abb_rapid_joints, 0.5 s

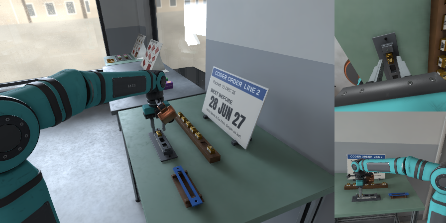R joints -53 -2 107 0 75 136, 402 449 56, 0 -1 -100, 99 12 0, 36. Camera 316 -306 524, 15 88 -45, 98 -21 -7
MoveAbsJ [-52.9,-2.4,107.0,-0.3,75.5,136.3], vmax, fine, tool0;
g_MoveTo 36.3;

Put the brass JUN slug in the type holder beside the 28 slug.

MoveAbsJ [-47.9,3.2,98.2,-0.3,78.7,131.3], vmax, fine, tool0;
